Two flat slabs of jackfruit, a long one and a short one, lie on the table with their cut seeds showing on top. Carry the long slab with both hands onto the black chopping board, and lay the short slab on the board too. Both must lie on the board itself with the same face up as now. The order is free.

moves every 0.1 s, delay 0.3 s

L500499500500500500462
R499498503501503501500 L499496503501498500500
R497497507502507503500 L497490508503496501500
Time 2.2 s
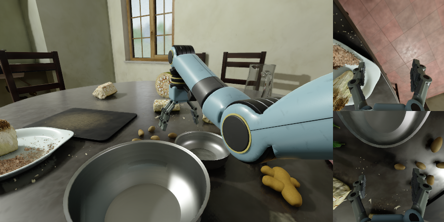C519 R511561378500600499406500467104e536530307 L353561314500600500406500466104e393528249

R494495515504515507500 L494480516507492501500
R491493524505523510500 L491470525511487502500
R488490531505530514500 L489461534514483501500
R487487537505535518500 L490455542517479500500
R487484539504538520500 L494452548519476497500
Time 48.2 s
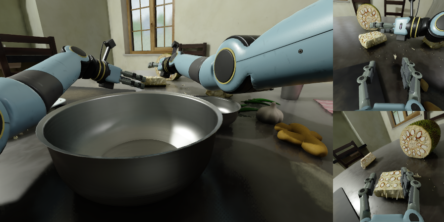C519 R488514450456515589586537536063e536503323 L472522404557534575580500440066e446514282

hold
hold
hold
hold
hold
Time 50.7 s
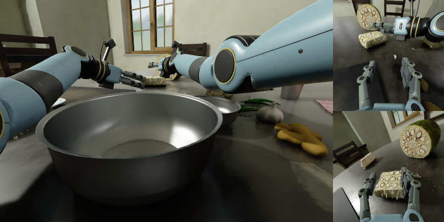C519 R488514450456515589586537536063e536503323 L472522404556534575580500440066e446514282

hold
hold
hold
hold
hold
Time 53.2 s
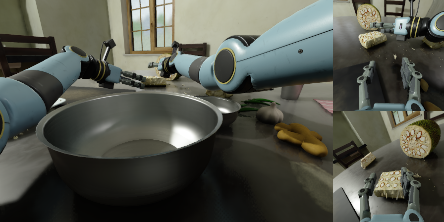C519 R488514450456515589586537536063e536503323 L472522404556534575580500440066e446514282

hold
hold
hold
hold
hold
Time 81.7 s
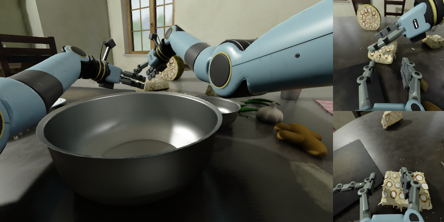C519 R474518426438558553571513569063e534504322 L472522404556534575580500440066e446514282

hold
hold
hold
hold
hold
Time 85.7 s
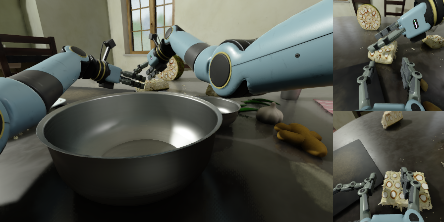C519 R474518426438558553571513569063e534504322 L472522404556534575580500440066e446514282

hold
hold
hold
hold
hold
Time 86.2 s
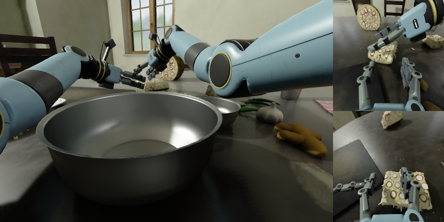C519 R474518426438558553571513569063e534504322 L472522404556534575580500440066e446514282

hold
hold
hold
hold
hold
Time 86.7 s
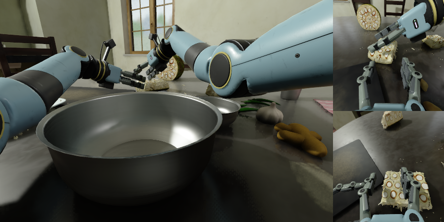C519 R474518426438558553571513569063e534504322 L472522404556534575580500440066e446514282

hold
hold
hold
hold
hold
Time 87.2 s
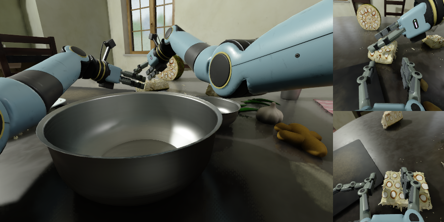C519 R474518426438558553571513569063e534504322 L472522404556534575580500440066e446514282

hold
hold
hold
hold
hold
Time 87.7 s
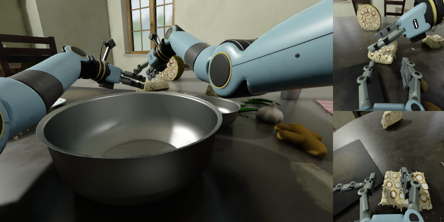C519 R474518426438558553571513569063e534504322 L472522404556534575580500440066e446514282

hold
hold
hold
hold
R500501499 L501500501500499500478
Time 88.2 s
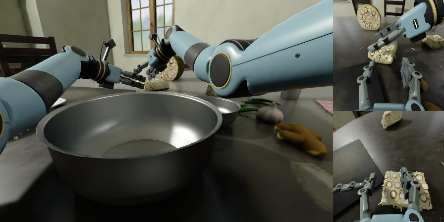C519 R474518426438558553571513569063e534504322 L472522404556534575580500440066e446514282

R501498500498500501500 L501501502
R504494502499501503500 L501501503499499499500
R509490505500502505500 L501501504498498499500
R515490510500504507500 L502501504498498499500
R521492515500505508500 L503502504498498499500
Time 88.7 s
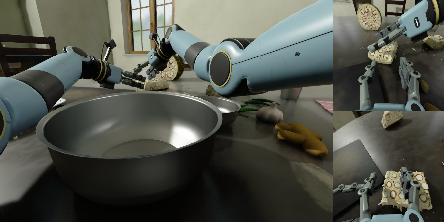C519 R474517426437557552571515569063e535504322 L472522405556534576581499441046e446513282

R524496517500505509500 L502503504499498499500
R524497518501505510500 L502503505499498499494
R523499517501506509500 L502503505498497498500
R521501514501506509500 L503504504497497498500
R515507509501505508500 L504506503497497498500
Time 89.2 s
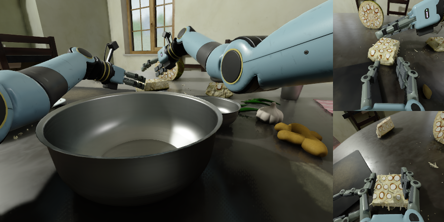C519 R484514433434549557573525563063e540503324 L473524407554535576583496444044e447511284

R510512505501503506500 L504506503497497497500
R503514501501501504500 L504507503497497497500
R500513499 L504506503498497498500
R499511498 L505504503499498499500
R498506499 L504503503
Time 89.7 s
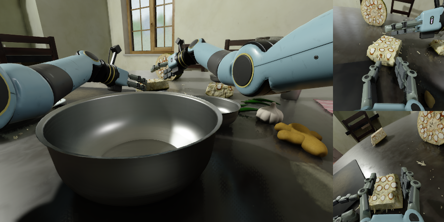C519 R492518439432538563574535558063e546505324 L475527410551537577585489449038e448506285

L503502502500499500500
L502501501
hold
hold
hold
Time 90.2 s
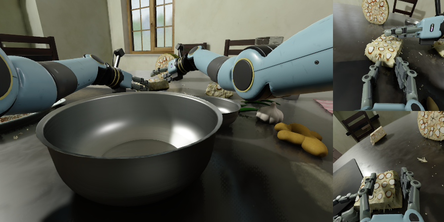C519 R491522439432537563573535558063e546506324 L477529411550537578586487451038e448503287

hold
hold
hold
hold
hold
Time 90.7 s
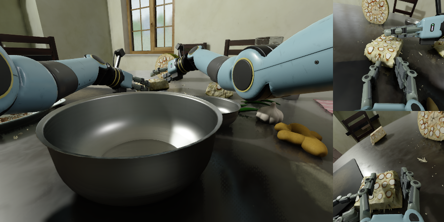C519 R491522439432537563573535558063e546506324 L477529411550537578586487451038e448503287

hold
hold
hold
hold
hold
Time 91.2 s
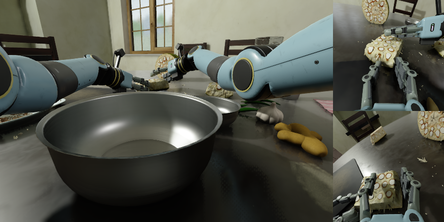C519 R491522439432537563573535558063e546506324 L477529411550537578586487451038e448503287

hold
hold
hold
hold
hold
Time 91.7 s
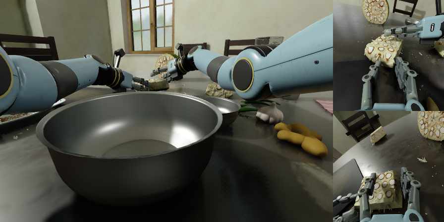C519 R491522438432538563573535558063e546506324 L477529411550537578586487451038e448503287

hold
hold
hold
hold
hold
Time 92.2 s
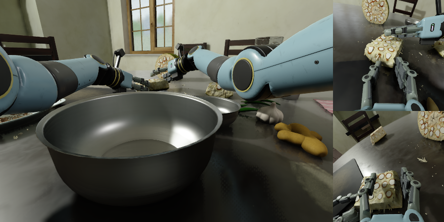C519 R491522438432538563573535558063e546506324 L477529411550537578586487451038e448503287

hold
hold
hold
hold
hold
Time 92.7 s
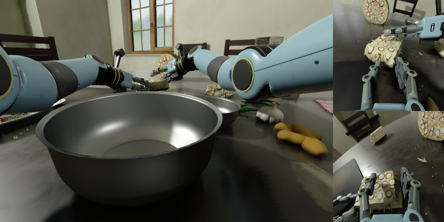C519 R491522439432538563573535558063e546506324 L477529411550537578586487451038e448503287

hold
hold
hold
hold
hold
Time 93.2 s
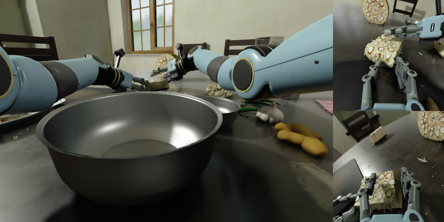C519 R491522439432538563574535558063e546506324 L477529411550537578586487451038e448503287

hold
hold
hold
hold
hold
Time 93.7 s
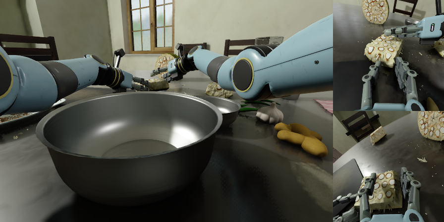C519 R491522439432538563573535558063e546506324 L477529411550537578586487451038e448503287

hold
hold
hold
hold
hold
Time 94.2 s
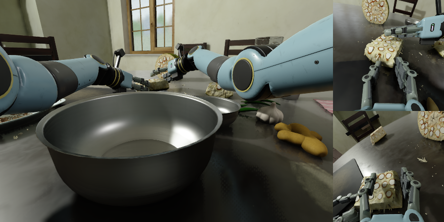C519 R491522439432538563573535558063e546506324 L477529411550537578586487451038e448503287

hold
hold
hold
hold
hold
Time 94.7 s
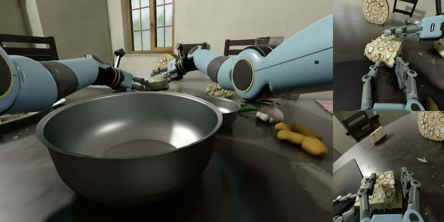C519 R491522439432538563573535558063e546506324 L477529411550537578586487451038e448503287

hold
hold
hold
hold
hold
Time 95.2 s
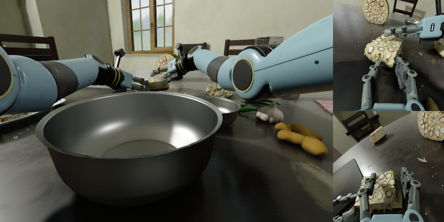C519 R491522438432538563573535558063e546506324 L477529411550537578586487451038e448503287

hold
hold
hold
hold
hold
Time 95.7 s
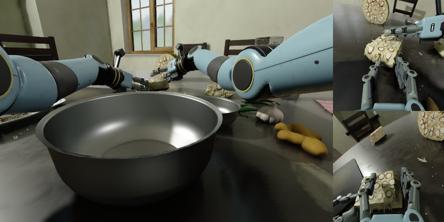C519 R491522438432538563573535558063e546506324 L477529411550537578586487451038e448503287

hold
hold
hold
hold
hold
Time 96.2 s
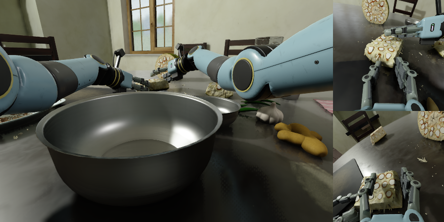C519 R491522439432538563573535558063e546506324 L477529411550537578586487451038e448503287

hold
hold
hold
hold
hold
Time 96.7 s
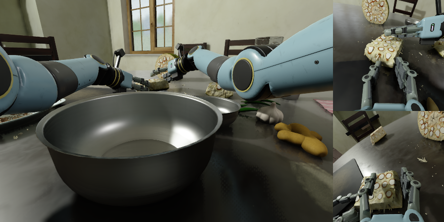C519 R491522438432538563573535558063e546506324 L477529411550537578586487451038e448503287

hold
hold
hold
hold
hold
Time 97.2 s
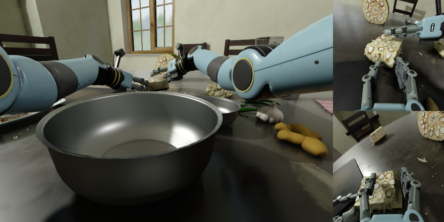C519 R491522439432538563573535558063e546506324 L477529411550537578586487451038e448503287

hold
hold
hold
hold
hold
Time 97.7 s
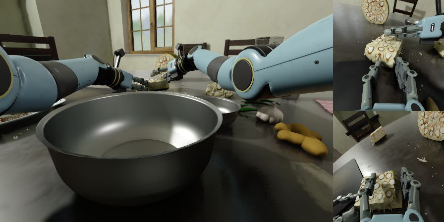C519 R491522438432538563573535558063e546506324 L477529411550537578586487451038e448503287

hold
hold
hold
hold
hold
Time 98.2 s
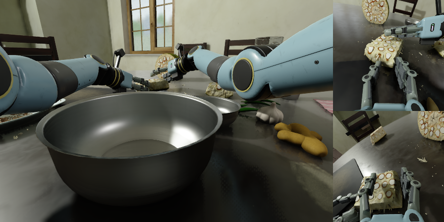C519 R491522438432538563573535558063e546506324 L477529411550537578586487451038e448503287

hold
hold
hold
hold
hold
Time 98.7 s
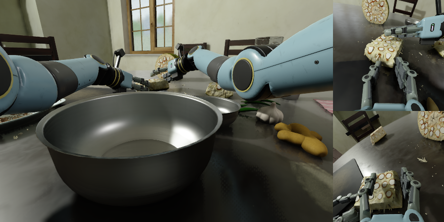C519 R491522438432538563573535558063e546506324 L477529411550537578586487451038e448503287

hold
hold
hold
hold
hold
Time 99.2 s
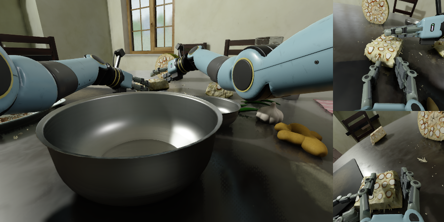C519 R491522438432538563573535558063e546506324 L477529411550537578586487451038e448503287

hold
hold
hold
hold
hold
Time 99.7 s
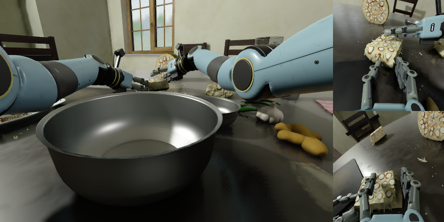C519 R491522439432538563573535558063e546506324 L477529411550537578586487451038e448503287

R499499498500499500500 L500500500
R498499497 L501500501
R497499497500499501500 L501499501
R496499497 L501499501500500500495
R497499496500499500500 L502499501
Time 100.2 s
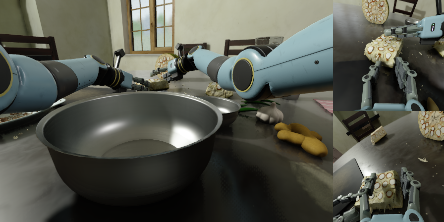C519 R491522438432538563573535559063e546506324 L477529411550537578586487451038e448502287

R498499495 L502499500
R497499494 L504499499
R496499493 L505499498
R495499492
R495499492499499501500
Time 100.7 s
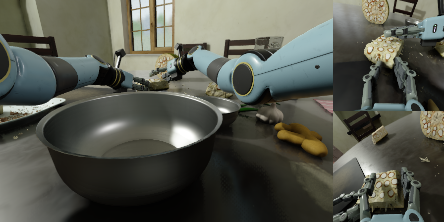C519 R490522437431537562573534560064e546508323 L478529412550538578586487451034e448499288

hold
hold
hold
hold
hold
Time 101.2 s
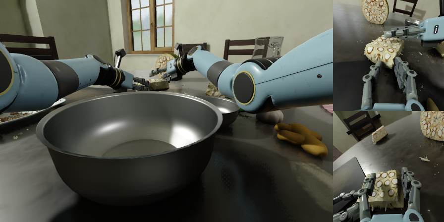C519 R490522436432537563573533560065e546511322 L478529411549538578586488451034e449502287

hold
hold
hold
hold
hold
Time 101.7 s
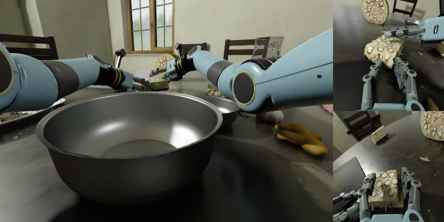C519 R490522436432537563573533560065e546511322 L478529411549538578586488451034e448502287

hold
hold
hold
hold
hold
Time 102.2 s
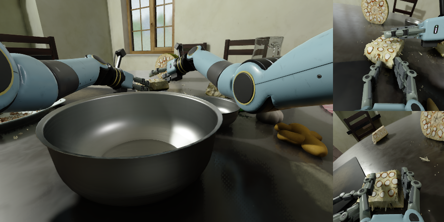C519 R490522436432537563573533560065e546511322 L478529411549538578586488451034e448502287

hold
hold
hold
hold
hold
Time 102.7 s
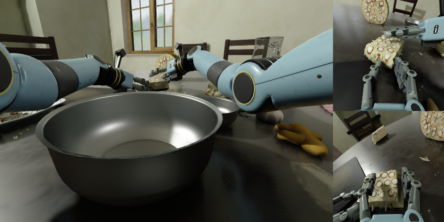C519 R490522436432537563573533560065e546511322 L478529411549538578586488451034e448502287

hold
hold
hold
hold
hold
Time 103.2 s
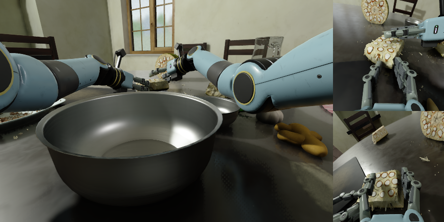C519 R490522436432537563573533560065e546511322 L478529411549538578586488451034e448502287

hold
hold
hold
hold
hold
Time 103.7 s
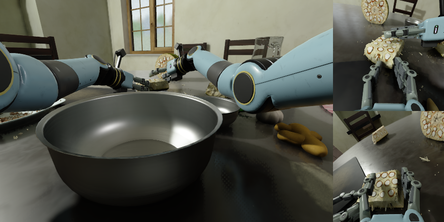C519 R490522436432537563573533560065e546511322 L478529411549538578586488451034e448502287

hold
hold
hold
hold
hold
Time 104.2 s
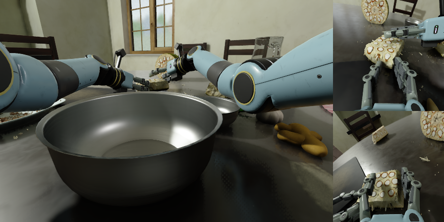C519 R490522436432537563573533560065e546511322 L478529411549538578586488451034e448502287

hold
hold
L504499500500500499497
hold
hold
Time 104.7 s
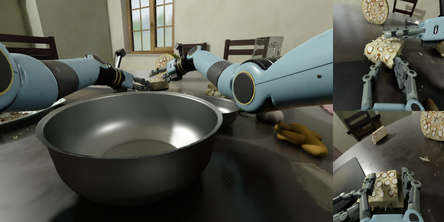C519 R490522436432537563573533560065e546511322 L478529411549538578586488451034e448502287

hold
hold
hold
hold
hold
